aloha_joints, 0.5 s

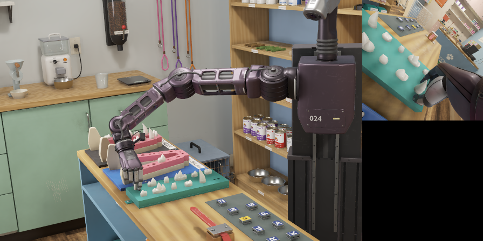R joints 63 97 -103 57 -22 65 72, 262 -591 41, 0 0 -100, 76 65 0, 17, tips 13 19 105, 13 60 106, 5 37 63, -8 34 55, -18 33 50. Torso joints 711. Base. Camera 1787 19 712, -92 -27 -27, -27 96 -5
[1.101, 1.691, -1.792, 0.998, -0.380, 1.133, 1.264, 0.21, 0.013, 0.019, 0.105, 0.013, 0.060, 0.106, 0.005, 0.037, 0.063, -0.008, 0.034, 0.055, -0.018, 0.033, 0.050, 0.711, 0.000, 0.000, 0.000]

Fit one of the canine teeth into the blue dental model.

[1.100, 1.689, -1.793, 0.995, -0.379, 1.133, 1.264, 0.08, 0.013, 0.026, 0.105, 0.013, 0.052, 0.106, 0.005, 0.037, 0.063, -0.008, 0.034, 0.055, -0.017, 0.033, 0.049, 0.711, 0.000, 0.000, 0.000]
